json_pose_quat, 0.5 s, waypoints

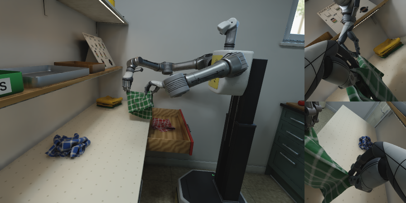R 740 -102 1038, 0 4 -100, 19 98 4, 0, tips 18 44 133, 25 59 135, 6 57 135, -11 53 132. L 572 -31 1038, 48 -21 -85, -78 35 -52, 0, tips 19 -50 132, 25 -63 133, 6 -59 138, -11 -60 132. Base. Camera 512 1200 1313, 3 -96 -26, -100 -4 7
{"right": {"position": [0.740, -0.102, 1.038], "rotation": [0.001, 0.097, 0.995, 0.018], "gripper": 0.000, "thumb": [0.018, 0.044, 0.133], "index": [0.025, 0.059, 0.135], "middle": [0.006, 0.057, 0.135], "ring": [-0.011, 0.053, 0.132]}, "left": {"position": [0.572, -0.031, 1.038], "rotation": [0.148, -0.526, 0.807, -0.225], "gripper": 0.000, "thumb": [0.019, -0.050, 0.132], "index": [0.025, -0.063, 0.133], "middle": [0.006, -0.059, 0.138], "ring": [-0.011, -0.060, 0.132]}, "base": [0.000, 0.000, 0.000]}

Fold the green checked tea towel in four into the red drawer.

{"right": {"position": [0.739, -0.102, 1.039], "rotation": [0.001, 0.096, 0.995, 0.018], "thumb": [0.018, 0.051, 0.130], "index": [0.024, 0.053, 0.133], "middle": [0.006, 0.055, 0.134]}, "left": {"position": [0.571, -0.030, 1.039], "thumb": [0.020, -0.055, 0.129], "index": [0.024, -0.056, 0.131], "middle": [0.006, -0.054, 0.135], "ring": [-0.011, -0.060, 0.131]}, "base": [-0.021, 0.077, -0.112]}
